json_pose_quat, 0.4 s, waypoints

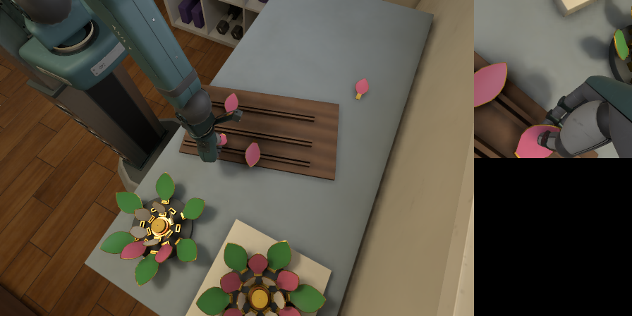R 482 -26 75, -14 59 -80, 19 -78 -60, 0, tips 15 39 124, 21 55 125, 4 52 125. Base. Camera 701 -266 710, -21 32 -92, 89 46 -4
{"arm": {"position": [0.482, -0.026, 0.075], "rotation": [0.315, -0.942, -0.111, 0.037], "gripper": 0.000, "thumb": [0.015, 0.039, 0.124], "index": [0.021, 0.055, 0.125], "middle": [0.004, 0.052, 0.125]}, "base": [0.000, 0.000, 0.000]}

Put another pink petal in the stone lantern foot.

{"arm": {"position": [0.482, -0.026, 0.097], "thumb": [0.015, 0.047, 0.121], "index": [0.021, 0.052, 0.124], "middle": [0.004, 0.048, 0.124]}}
